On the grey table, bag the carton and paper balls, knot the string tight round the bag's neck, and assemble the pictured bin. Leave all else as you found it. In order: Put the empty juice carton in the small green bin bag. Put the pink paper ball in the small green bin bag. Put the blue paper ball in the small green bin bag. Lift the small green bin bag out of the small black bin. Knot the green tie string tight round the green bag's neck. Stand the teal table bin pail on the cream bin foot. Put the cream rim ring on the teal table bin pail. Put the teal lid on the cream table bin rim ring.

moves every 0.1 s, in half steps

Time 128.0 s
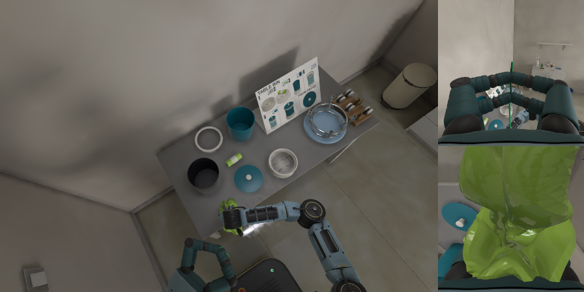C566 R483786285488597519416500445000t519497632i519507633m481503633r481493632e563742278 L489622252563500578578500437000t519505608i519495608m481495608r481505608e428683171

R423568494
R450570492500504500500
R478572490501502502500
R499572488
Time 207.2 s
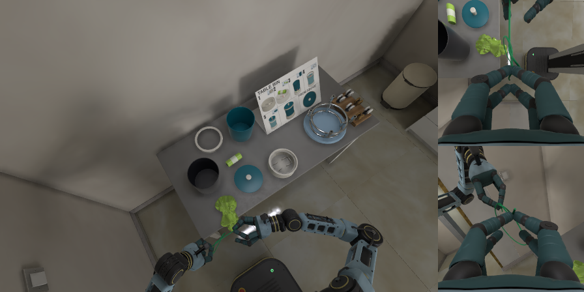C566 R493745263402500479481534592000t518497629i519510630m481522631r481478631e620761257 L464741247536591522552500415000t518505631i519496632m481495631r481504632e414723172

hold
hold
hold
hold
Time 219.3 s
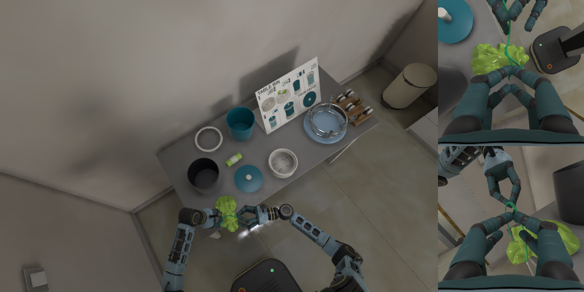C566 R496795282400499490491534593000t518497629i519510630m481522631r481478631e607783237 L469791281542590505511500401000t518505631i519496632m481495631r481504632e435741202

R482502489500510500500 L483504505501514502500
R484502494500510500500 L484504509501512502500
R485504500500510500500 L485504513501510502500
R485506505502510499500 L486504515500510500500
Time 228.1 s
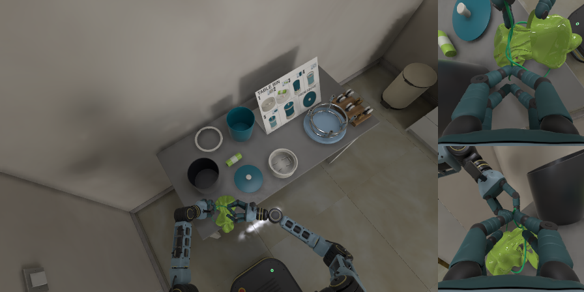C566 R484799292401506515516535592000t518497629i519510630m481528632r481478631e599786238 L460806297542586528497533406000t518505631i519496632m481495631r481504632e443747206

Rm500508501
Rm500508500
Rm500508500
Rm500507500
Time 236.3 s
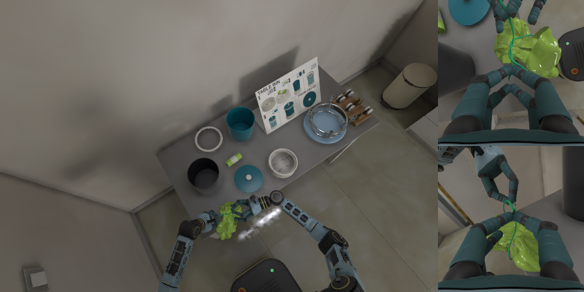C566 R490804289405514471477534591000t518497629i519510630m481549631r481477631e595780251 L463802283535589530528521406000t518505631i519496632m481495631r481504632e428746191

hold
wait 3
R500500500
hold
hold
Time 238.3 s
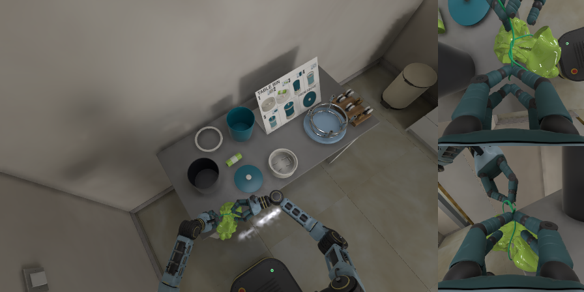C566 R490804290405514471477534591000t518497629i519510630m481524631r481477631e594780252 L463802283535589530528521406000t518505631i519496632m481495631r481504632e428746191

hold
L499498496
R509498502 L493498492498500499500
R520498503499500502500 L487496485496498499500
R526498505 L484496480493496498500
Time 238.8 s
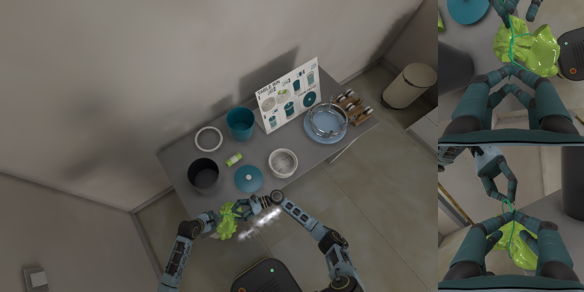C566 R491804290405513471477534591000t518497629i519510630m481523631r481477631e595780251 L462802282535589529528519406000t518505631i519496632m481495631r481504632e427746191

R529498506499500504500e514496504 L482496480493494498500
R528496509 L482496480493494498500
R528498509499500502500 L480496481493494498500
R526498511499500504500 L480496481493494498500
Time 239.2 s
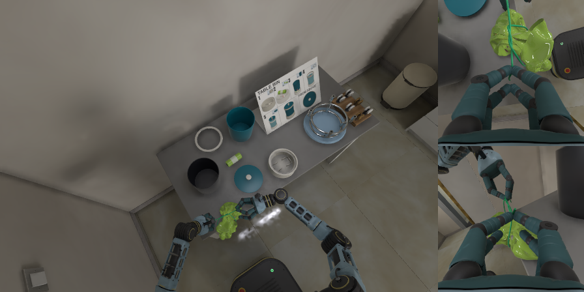C566 R496803292405511471476534591000t518497629i519510630m481523631r481477631e598779252 L459801278535590527532515406000t518505631i519496632m481495631r481504632e426746188

R524498512497498505500 L478496482493494498500
R522498512 L476496482493494498500
R521498515499500502500 L474496483493492496500
R521498515499500504500 L474496483493492496500
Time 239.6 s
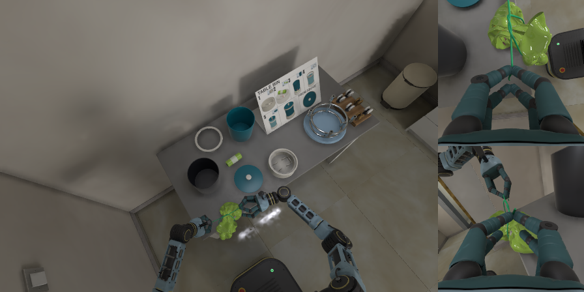C566 R500803294405509470475534590000t518497629i519510630m481523631r481477631e598779252 L455800276536590524536511407000t518505631i519496632m481495631r481504632e424745186

R520498513 L477496484493492498500
R515498508 L484496488
R507498504
hold
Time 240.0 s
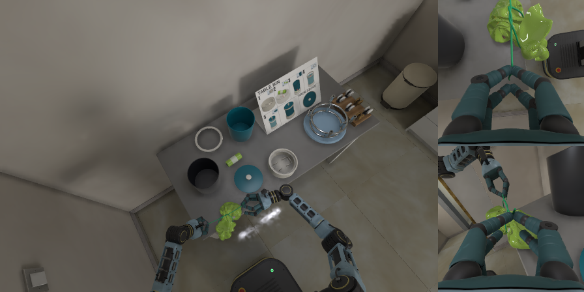C566 R503803296405507470474534590000t518497629i519510630m481523631r481477631e598778253 L452800274536590523539508408000t518505631i519496632m481495631r481504632e423745185

hold
hold
hold
hold
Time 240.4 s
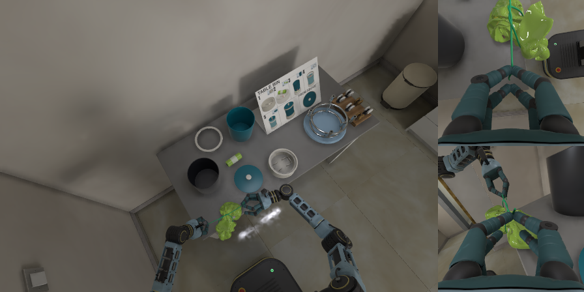C566 R503803297405507470474534590000t518497629i519510630m481523631r481477631e598778253 L452800274536591523539507408000t518505631i519496632m481495631r481504632e423745185

hold
hold
hold
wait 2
R509498508500504500500 L488500493499498498500
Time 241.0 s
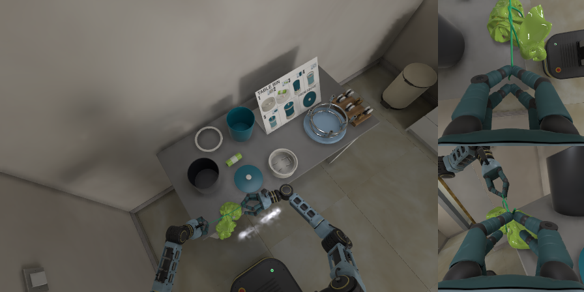C566 R503803296405507470474534590000t518497629i519510630m481523631r481477631e598778253 L452800274536591523539507408000t518505631i519496632m481495631r481504632e423745185

R518498518501506502500 L476498490499496498500
R524496524501508502500 L467498487498494499500
R524496526501508502500 L465498487498494499500
R525498528499508502500 L465498487498494499500e492488494
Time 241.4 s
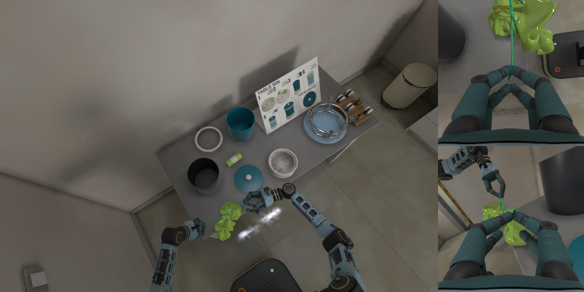C566 R506803300404506473477534591000t518497629i519510630m481523631r481477631e599778253 L448800272536590523542506409000t518505631i519496632m481495631r481504632e422745183

R522498527499508502500 L467498487498494499500e493492490
R515498516 L476498490e495494491
hold
hold
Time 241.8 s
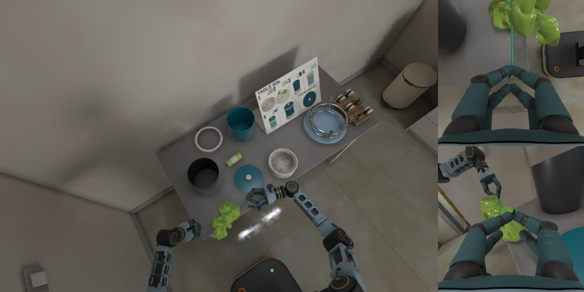C566 R509803304403505477480534592000t518497629i519510630m481523631r481477631e599777253 L442800271536590523544505411000t518505631i519496632m481495631r481504632e421743181

hold
hold
hold
hold
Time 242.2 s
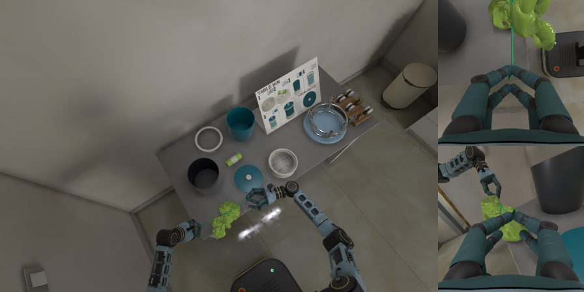C566 R509803304403505477480534592000t518497629i519510630m481523631r481477631e599777253 L442800271536590523544505411000t518505631i519496632m481495631r481504632e421743181

hold
hold
hold
hold
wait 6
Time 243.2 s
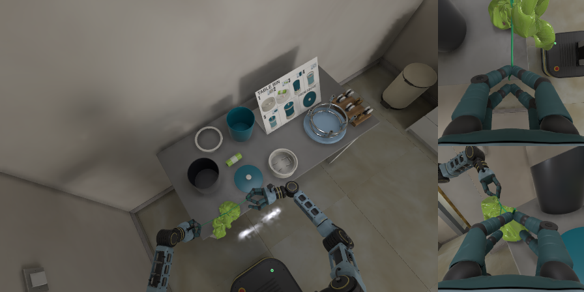C566 R509803304403505477480534592000t518497629i519510630m481523631r481477631e599777253 L442800271536590523544505411000t518505631i519496632m481495631r481504632e421743181

hold
hold
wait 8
R511502503501500498500 L491502505502502501500
R521506506 L483506511502506501500
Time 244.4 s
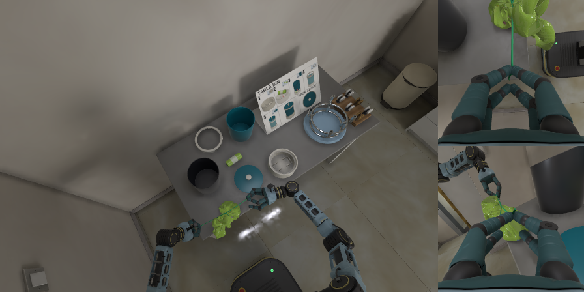C566 R510803305403506477480534592000t518497629i519510630m481523631r481477631e599777253 L441800271536590523544506410000t518505631i519496632m481495631r481504632e421743182

R528510509503500495500 L476508518502508501500
R530512510503500495500 L475510520502508501500
R530510510502500493500 L473510521505508503500
R530510510 L473510516505508503500
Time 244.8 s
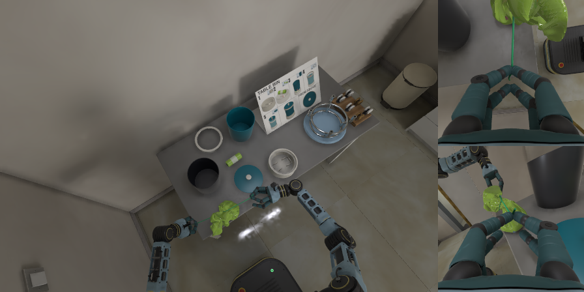C566 R515805307403509477481534592000t518497629i519510630m481523631r481477631e601776254 L437802275537590523539507408000t518505631i519496632m481495631r481504632e423744186

R526510511500500494500 L474510512505506503500
R524510512502500493500 L474510510503504503500
R522510512502500493500 L473510506505502503500
R523512514502500493500 L474510504
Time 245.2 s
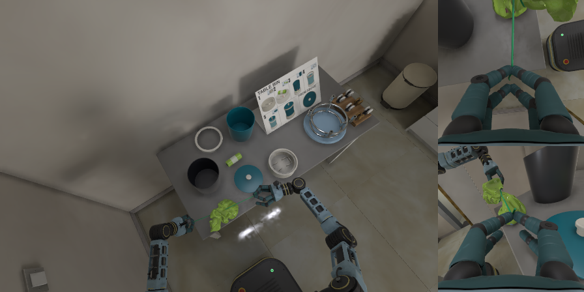C566 R519807309403512477483534593000t518497629i519510630m481523631r481477631e602775255 L433804277536590523536510407000t518505631i519496632m481495631r481504632e425744188

R523512516502500491500 L473512500505500503500
R522510517502500491500 L475512499
hold
R507502504i500493497 L491502498502500501500
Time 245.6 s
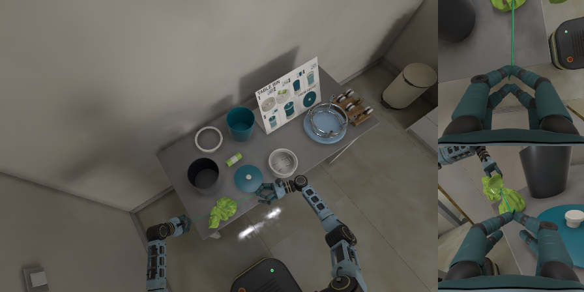C566 R522809312404517477484534593000t518497629i519510630m481523631r481477631e601774257 L428806277535590525536512408000t518505631i519496632m481495631r481504632e426745189

hold
hold
hold
hold
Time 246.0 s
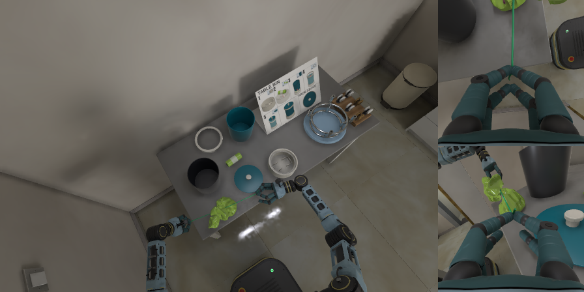C566 R523809312404517477484534593000t518497629i519510630m481523631r481477631e601773257 L428806277535590526536513408000t518505631i519496632m481495631r481504632e426745189

hold
hold
hold
hold
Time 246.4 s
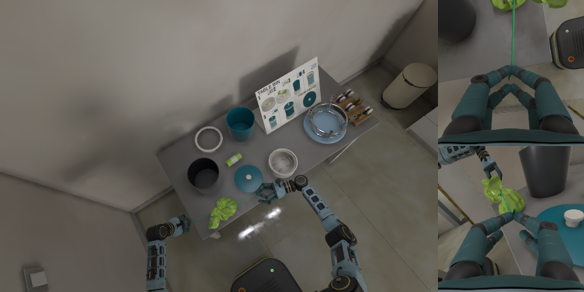C566 R523809312404517477484534593000t518497629i519510630m481523631r481477631e601773257 L428806277535590526536513408000t518505631i519496632m481495631r481504632e426745189

hold
hold
hold
R507500502 L492502494
R514502504501500498500 L485504492
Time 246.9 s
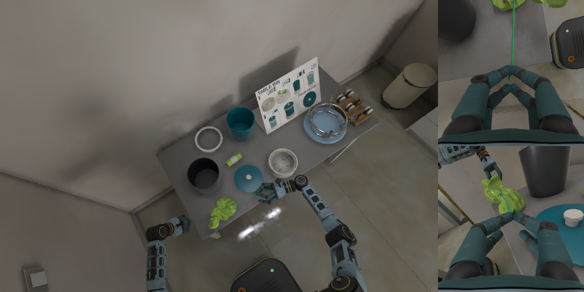C566 R523810313404517477484534593000t518497629i519510630m481523631r481477631e601773257 L427806277535590526536513408000t518505631i519496632m481495631r481504632e426745189

R519502507 L481504491502500499500
R521502506501500498500 L479504492
R519500507501500498500 L481502491
R516500506 L483502491
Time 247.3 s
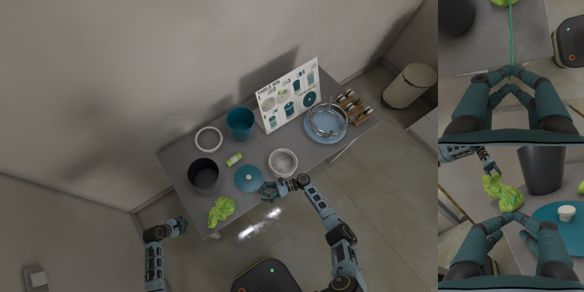C566 R526810314404519478485533593000t518498628i519510630m481523631r481477631e601773258 L424807276535590527536513408000t518505631i519496632m481495631r481504632e425745188

R514500504 L485500492
R513500502 L488498493
L493498496
hold
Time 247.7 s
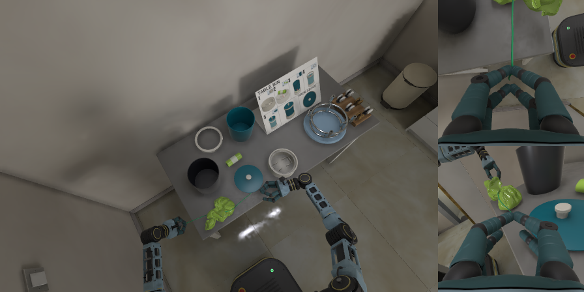C566 R528811315404519477485533593000t518498628i519510630m481523631r481477631e601772259 L422807275535590527536513408000t518505631i519496632m481495631r481504632e425745188

hold
hold
hold
hold
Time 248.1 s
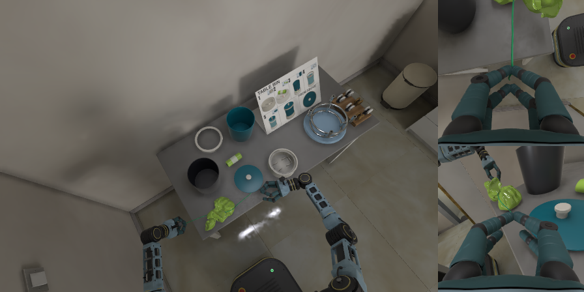C566 R528811315405519477485533593000t518498628i519510630m481523631r481477631e601772259 L422807275535590527536513408000t518505631i519496632m481495631r481504632e425745188

hold
hold
hold
hold
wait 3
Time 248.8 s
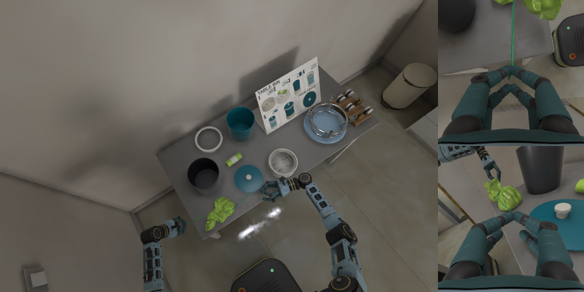C566 R528811315405519477485533593000t518498628i519510630m481523631r481477631e601772259 L422807275535590527536513408000t518505631i519496632m481495631r481504632e425745188

hold
hold
R490496495509492489500t500484503i500508501m500495500r500505500
R479496492517484478500
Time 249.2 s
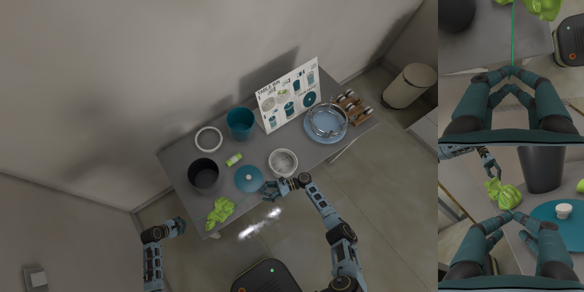C566 R527810315406523476484531594005t518491630i519512630m481521631r481479631e602772259 L422807275535590527536513408000t518505631i519496632m481495631r481504632e425745188

R471494492523480472500m500496500r500504500
R468494491524478470500
R468494491526478467500
R468494491526478467500
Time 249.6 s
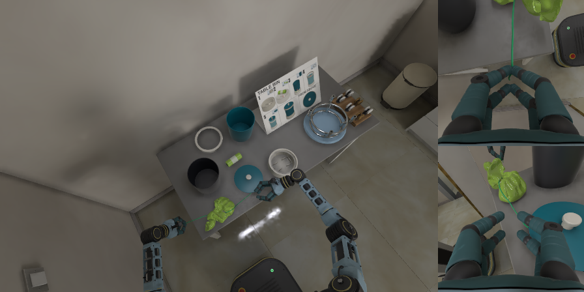C566 R522810313416544469476521595019t518482631i519518631m481518631r481482631e601768262 L422807275535590527536513408000t518505631i519496632m481495631r481504632e425745188

R467494489526478467500
R467494489526478469500
R467494489526478469500
R469494488526476469500
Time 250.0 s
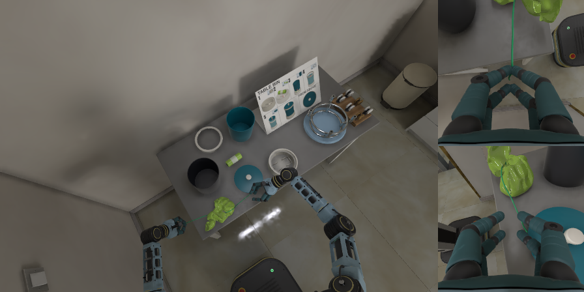C566 R516810312430563467466511593020t518482631i519518631m481518631r481482631e599765266 L422807275535590527536513408000t518505631i519496632m481495631r481504632e425745188

R467494489526476467500
R467494489526478467500
R467494489526478469500
R467494489526478469500
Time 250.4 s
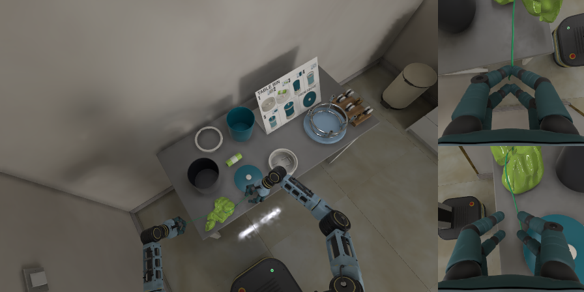C566 R512810310446578469456505590020t518482631i519518631m481518631r481482631e593761270 L422807275535590527536513408000t518505631i519496632m481495631r481504632e425745188

R467496489526478469500
R466496489526478467500
R467498489526478467500
R467504489524478468500
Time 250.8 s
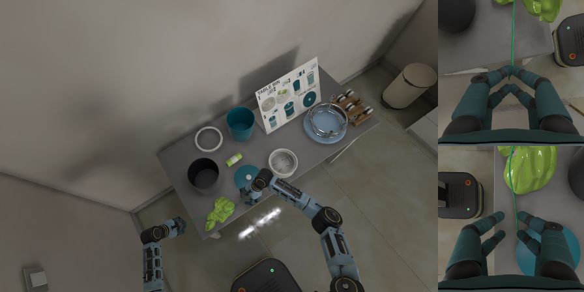C566 R506810309466591477445501583020t518482631i519518631m481518631r481482631e585758273 L422807275535590527536513408000t518505631i519496632m481495631r481504632e425745188

R467516487523480472500
R469530486520482475500
R471540486517486480500
R478544488513490486500
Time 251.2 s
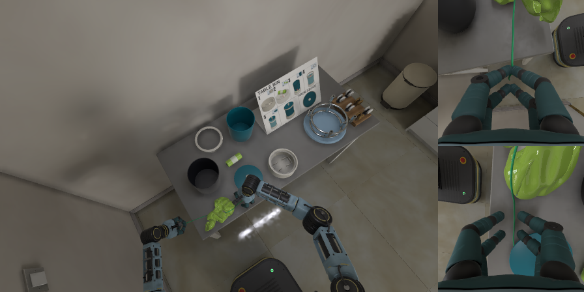C566 R501815307483598486436500577020t518482631i519518631m481518631r481482631e575757274 L422807275535590527536513408000t518505631i519496632m481495631r481504632e425745188

R485542490508494491500
R492538494
R497526497
hold
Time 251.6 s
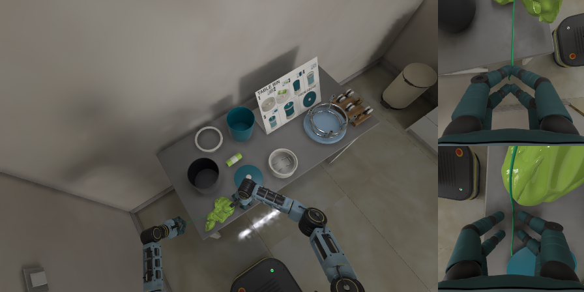C566 R499822306488599488434500575020t518482631i519518631m481518631r481482631e571759273 L422807275535590527536513408000t518505631i519496632m481495631r481504632e425745188

R501502498
hold
hold
R498502501t500506500i500495500m500495500r500505500
R494506502
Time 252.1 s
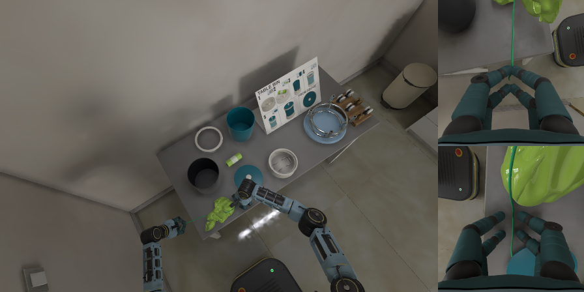C566 R498823306487599488434500575015t518485631i519516631m481516631r481484631e571759272 L422807275535590527536513408000t518505631i519496632m481495631r481504632e425745188

R492504500t500506500i500495500m500495500r500505500
R496502499t500506500i500495500m500495500r500505500
Rt500506500i500495500m500495500r500505500
Rt500506500i500495500m500495500r500505500
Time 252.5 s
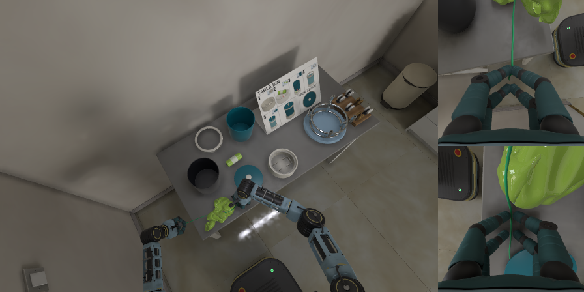C566 R497823306487599488434500575002t518492632i519510631m481510631r481490631e569759272 L422807275535590527536513408000t518505631i519496632m481495631r481504632e425745188

Ri500495500m500495500r500505500
Rt500506500i500495500m500495500r500505500
Rt500507499i500494499m500495500r500505500
Ri500492499m500494500r500506500
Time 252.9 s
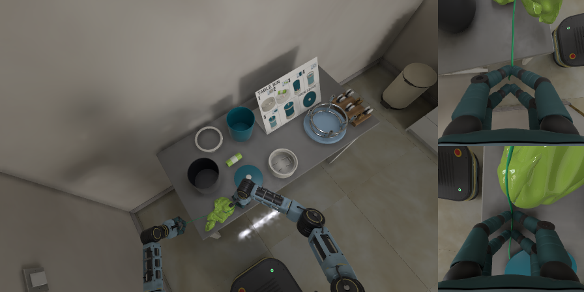C566 R497823306487599488434500575000t518494633i519510633m481507632r481493632e569759272 L422807275535590527536513408000t518505631i519496632m481495631r481504632e425745188

Rt500503498i500496498m500493499r500507499
Rt500511495i500486494m500489495r500511495
Rt500522488i500471483m500473483r500527483
Rt500530481i500460472m500463471r500537471
Ri500460471m500463471r500537471
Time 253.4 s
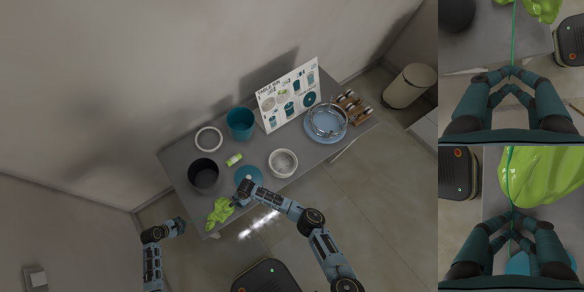C566 R498823306487599489434500575000t519497632i519508632m481505632r481495632e569759272 L422807275535590527536513408000t518505631i519496632m481495631r481504632e425745188

Rt500527481i500462471m500463470r500537470
Rt500528481i500461471
R501496498t500528480i500461469m500462468r500538468
R503484497t500529480i500460469
R508470498i500460468m500461467r500539467e511488509
